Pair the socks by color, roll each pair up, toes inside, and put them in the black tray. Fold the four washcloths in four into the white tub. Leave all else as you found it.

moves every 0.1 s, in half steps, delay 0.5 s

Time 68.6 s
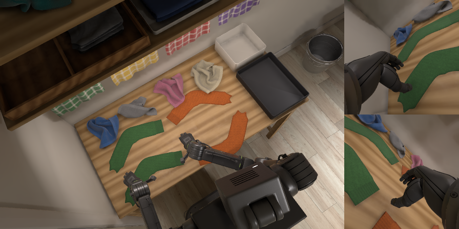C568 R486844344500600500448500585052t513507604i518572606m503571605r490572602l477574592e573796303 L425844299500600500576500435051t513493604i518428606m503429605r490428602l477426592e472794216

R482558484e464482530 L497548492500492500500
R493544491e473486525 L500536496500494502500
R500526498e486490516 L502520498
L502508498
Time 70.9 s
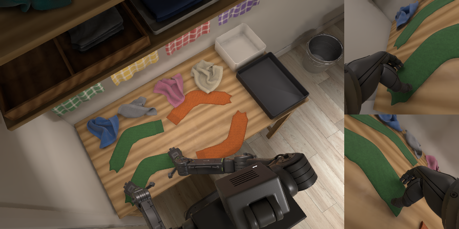C568 R471865331500600500447500585052t513507604i518572606m503571605r490572602l477574592e554791307 L420865292500600500584500446051t513493604i518428606m503429605r490428602l477426592e477795219

hold
R502500498 L502500500
R502502498e497496508 L502502500
R502504498e495494511 L502504500
R504504500e495494511 L502504500
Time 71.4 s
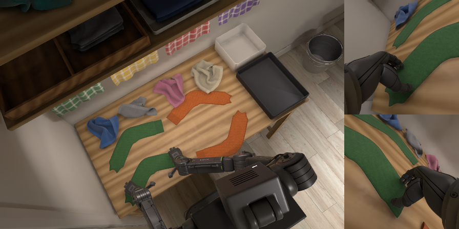C568 R471866332500600500448500585052t513507604i518572606m503571605r490572602l477574592e553791309 L420866293500600500584500446051t513493604i518428606m503429605r490428602l477426592e477796220

R504504500e495496507
hold
hold
hold
L502500498
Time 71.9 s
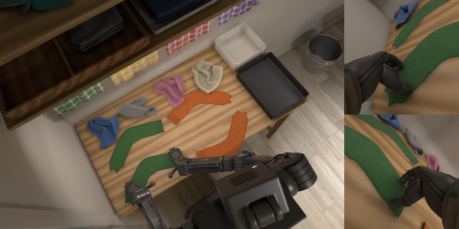C568 R471867332500600500448500585052t513507604i518572606m503571605r490572602l477574592e552790310 L420867293500600500584500446051t513493604i518428606m503429605r490428602l477426592e477796221

R502500500e495496507 L502502498
R502502500e495494509
R502504500e493494511 L502502500
hold
hold
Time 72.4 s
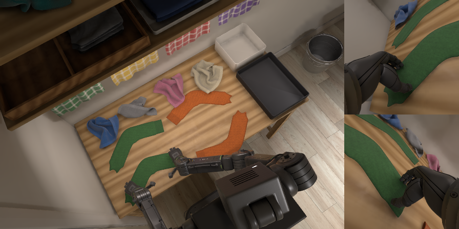C568 R471867332500600500448500585052t513507604i518572606m503571605r490572602l477574592e552790311 L420867293500600500584500446051t513493604i518428606m503429605r490428602l477426592e477796221

hold
hold
hold
hold
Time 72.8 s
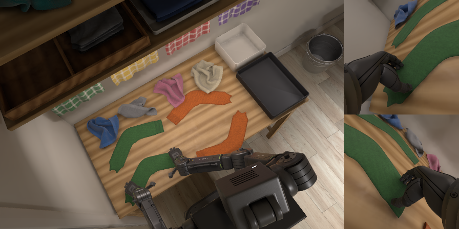C568 R471868332500600500448500585052t513507604i518572606m503571605r490572602l477574592e551789312 L420868293500600500584500446051t513493604i518428606m503429605r490428602l477426592e477796221

R502500498 L502500498
R502502498e495496505 L502502498
Re495494509
R502502500 L502502500
Lm500499500
hold
Rm500501500
Ri500500499 Li500500499
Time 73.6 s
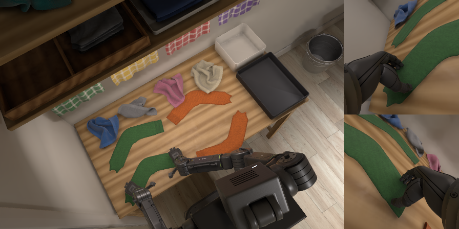C568 R471868332500600500448500585052t513507604i518572606m503571605r490572602l477574592e551789313 L420868293500600500584500446051t513493604i518428606m503429605r490428602l477426592e477796221

hold
Rt500503500i500498500m500498500r500497500l500497500 Lt500497500i500502500m500502500r500503500l500503500
Rt500505500i500494500m500495500r500495500l500494500 Lt500495500i500506500m500505500r500505500l500506500
Rt500505500r500495500 Lt500495500r500505500
Rt500505500i500495500m500495500r500495500l500495500 Lt500495500i500505500m500505500r500505500l500505500
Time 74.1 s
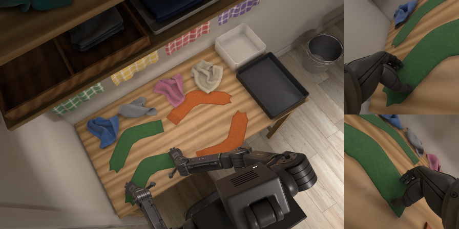C568 R471868332500600500448500585052t513507604i518572605m503571605r490572602l477574592e550788314 L420868293500600500584500446051t513493604i518428605m503429605r490428602l477426592e477796222

Rt500504500i500495500m500495500r500495500l500495500 Lt500496500i500505500m500505500r500505500l500505500
Rt500504500i500495500r500495500l500495500 Lt500496500i500505500r500505500l500505500
Rt500504500i500495500m500496500r500495500l500495500 Lt500496500i500504500m500504500r500505500l500505500
Rt500504500i500496500m500496500r500495500l500495500 Lt500496500i500504500m500504500r500505500l500505500
Rt500504500i500496500m500496500r500495500l500495500 Lt500496500i500504500m500504500r500505500l500505500
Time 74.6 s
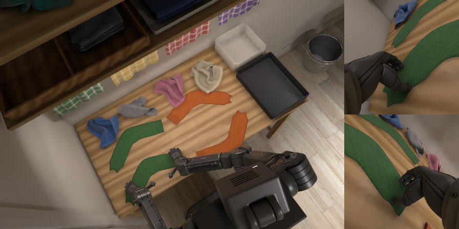C568 R471869332500600500448500585043t513511604i518567605m503567605r490568602l477568592e550788314 L420868293500600500584500446043t513489604i518433605m503433605r490433602l477432592e477796222

Rt500504500i500496500m500496500r500495500l500495500 Lt500495500i500504500m500504500r500505500l500505500
Rt500504500i500496500m500496500r500495500l500495500 Lt500495500i500504500m500504500r500505500l500505500
Rt500505500i500496500m500496500r500495500l500495500 Lt500495500i500504500m500504500r500505500l500505500
Rt500505500i500496500m500496500r500495500l501495500 Lt500495500i500504500m500504500r500505500l501505500
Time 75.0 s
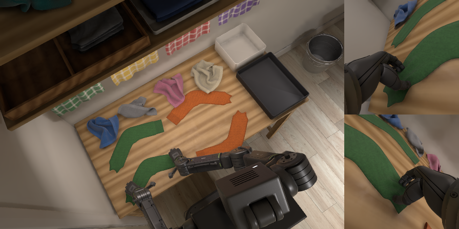C568 R471868332500600500448500585034t513515604i518562605m503562605r490561602l477561592e550788314 L420868293500600500584500446033t513484605i518438605m504438605r490439602l477439592e477796222

Rt500505500i500496500m500496500r500494500l501495500 Lt500495500i500504500m500504500r500505500l501505500
Rt500505500i500496500m500496500r500494500l500495500 Lt500495500i500505500m500504500r500505500l500505500
Rt500505500i500496500m500496500r500494500l500495500 L502502498t500494500i500505500m500504500r500505500l500505500
Rt500505500i500495500m500496500r500494500l500495500 Lt500494500i500505500m500504501r500505500l500505500
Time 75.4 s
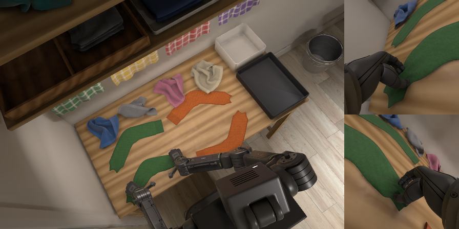C568 R471868332500600500448500585025t513519605i518558605m504557605r490555602l476555592e550788314 L420868293500600500584500446024t513480605i518442605m504443605r490445602l476445592e477796221

Rt500506500i500495500m500496500r500494500l500495500 Lt500494499i500505500m500504500r500506500l500505500
Rt500506500i500495500m500496500r500494500l500495500 Lt500493500i500505500m500505500r500506500l500505500
Rt500506500i500495500m500495500r500495499l500495500 Li500506500m500505500r500506500l500505500
Rt500507499i500494500m500495500 Lt500494500i500506500m500505500
